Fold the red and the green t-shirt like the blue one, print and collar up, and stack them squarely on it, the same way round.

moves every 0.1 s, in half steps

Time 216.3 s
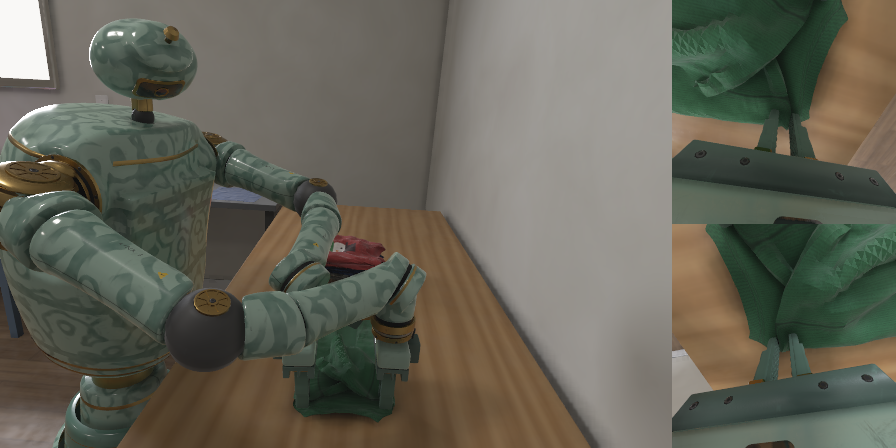C518 R527625397501600500500500600015e468569355 L493627396505600500500500400015e492559468

R501504504498500501495 L499506506500500500494
R500502503 L499506506
R500502503500500500496 L499506506500500500497
R498504504 L499506506
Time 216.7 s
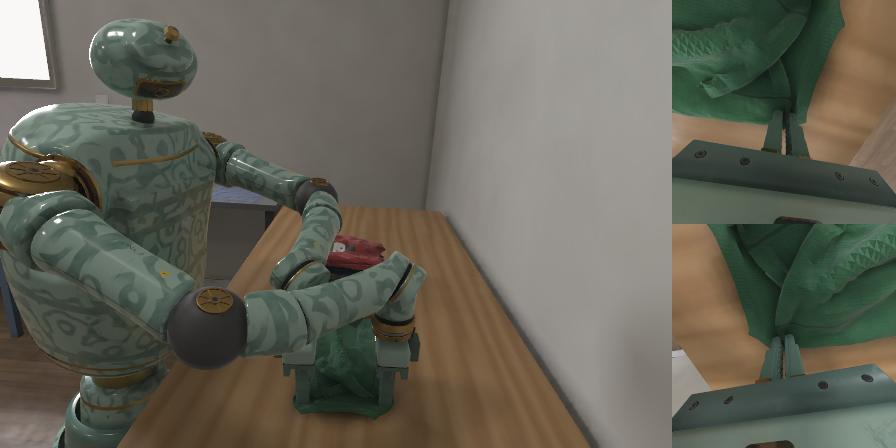C518 R527625398500600500500500600005e469569356 L493627397506600500500500400006e492559469

R498504504 L499506506
R500504503
hold
hold
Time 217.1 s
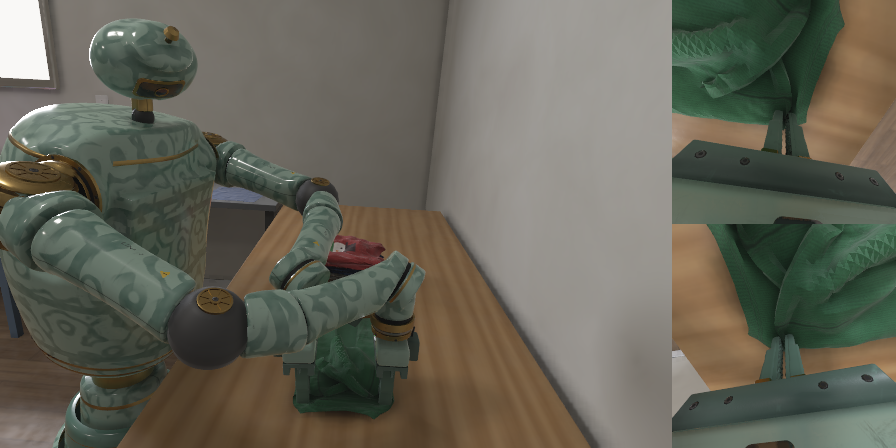C518 R527625398501600500500500600005e469569356 L493627397506600499500499400006e492559469

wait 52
R499494506501498502500 L501496507503498500500
R499484508501494502500 L499484511503494500500
R499476511503496500500 L499476514503496500500
R499470514504500499500 L497472515503500500500
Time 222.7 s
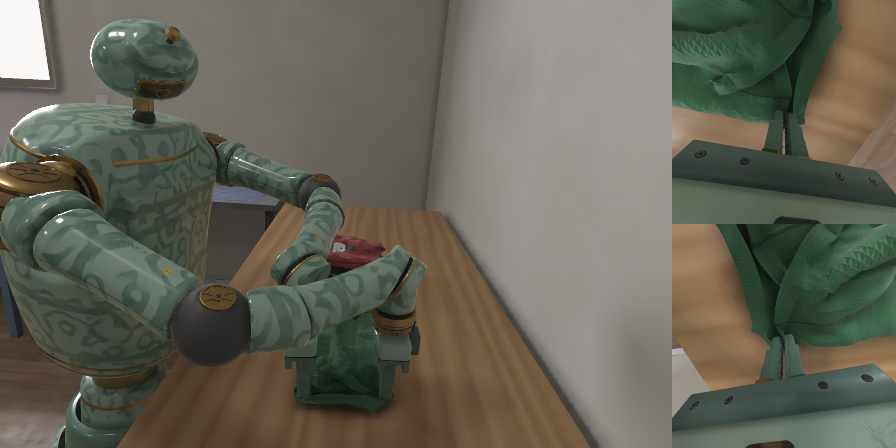C518 R527623400500600501498499600005e469567356 L493624399505600501502501400005e493556470

R499470514503502500500 L498470517503502500495
R500470516503502500500 L500470518503502500500
R501468517503504500500 L501468523504504499500
R501464520506504501500 L499466524506504501500
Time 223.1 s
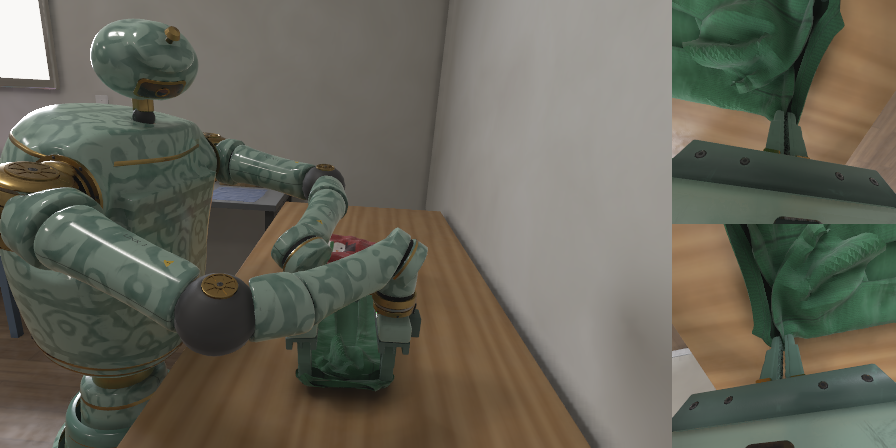C518 R527616403500600503500497600005e471564357 L494618403506600503500503400003e495551473

R501462523506504501500 L500462528506504501500
R502462524504506499500 L501462533506506501500
R502460527504508499500 L501460536506508501500
R502458527506508501500 L502458537506508501500e510474528
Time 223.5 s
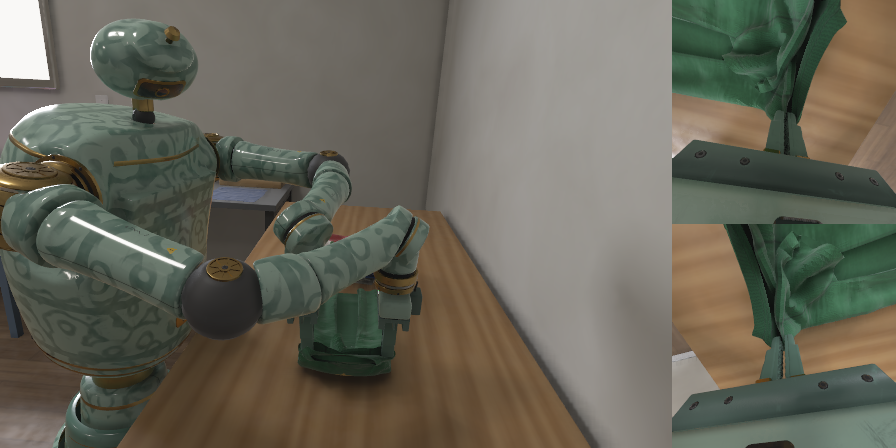C518 R528608408501600507504493600005e472560358 L494609410506600507496507400003e498544478

R500458526506510501500 L502458537506510501500
R500458526504510499500 L502458537507510499500
R500456526504510499500 L500456538507510499500
R500454526506512501500 L502456540507512499500
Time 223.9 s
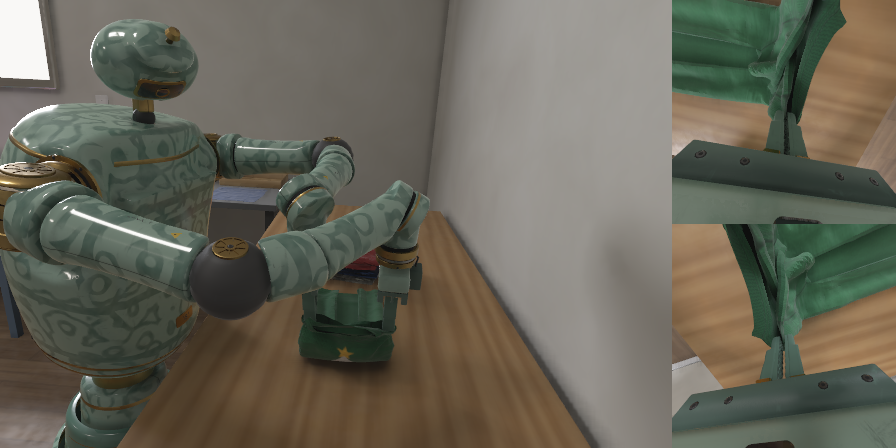C518 R528598414502599511512489599005e474554360 L495600418507599510489511401003e499537484

R502454527506514501500 L501456543506514501500
R502454527504516499500 L504454546506516498500
R502452527506518498500 L505452547506518498500
R500450526506520498500 L507450549507520499500
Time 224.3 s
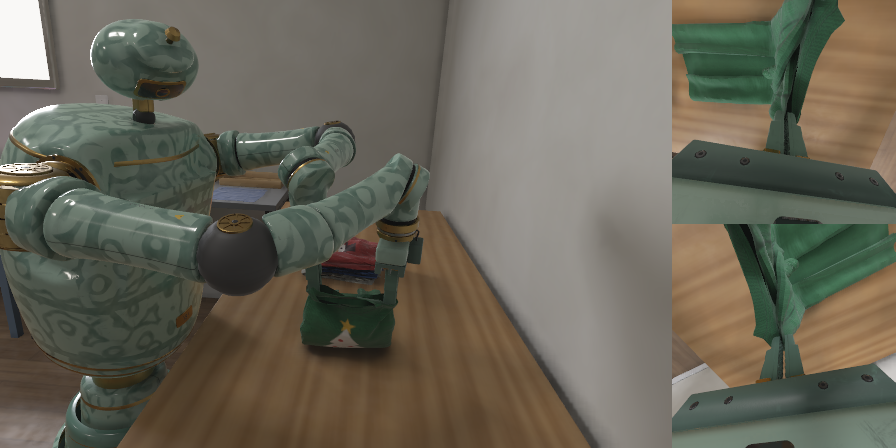C518 R529588420504599515523485596005e475548363 L496590428509599513477515404003e500529493

R499450524506520498500 L505450547507520499500e498470538
R499452521506520498500 L506452545509520498500e496472537
R500452516506522498500 L507452541507522496500e494472531
R499450511506522498495 L508452535507522496500
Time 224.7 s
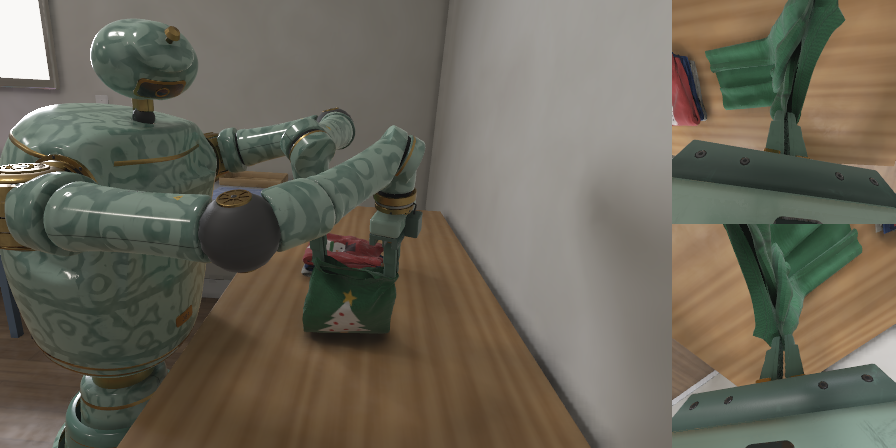C518 R529578424508598518538480590005e476541364 L497579438513598516462520410003e499523501

R497450505506522498500 L508452529507522496500
R496456498506520498500 L507456521506520498500
R497472497504512499500 L503472510504512499500
R497490500502504499500
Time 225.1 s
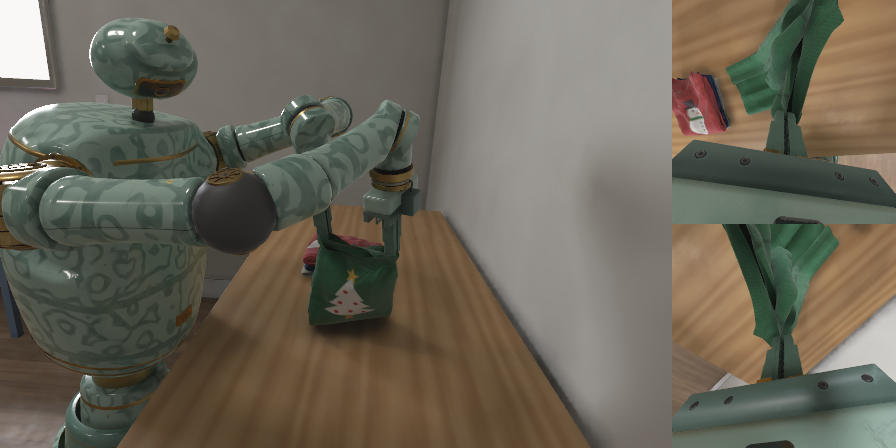C518 R528569425512597521550476584003e475536362 L499570442517597518451524416003e497517505

hold
R500500500
L498498501500502500500
hold
